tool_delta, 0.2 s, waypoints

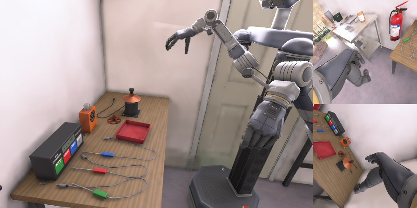R 133 166 1042, -23 93 27, -96 -17 -24, 96, tips 15 -12 123, 21 106 124, 4 106 125, -13 107 122, -28 104 102. L 273 313 403, -18 98 11, 55 0 84, 11, tips 17 -28 106, 17 -66 108, 6 -43 74, -10 -40 66, -21 -39 60. Base. Camera 629, 3 45 89, 100 -7 0

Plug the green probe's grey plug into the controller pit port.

R500499499500500500500 L500500500500500500501t500500500i500500500m500500501r500500500l500500500 B514498490
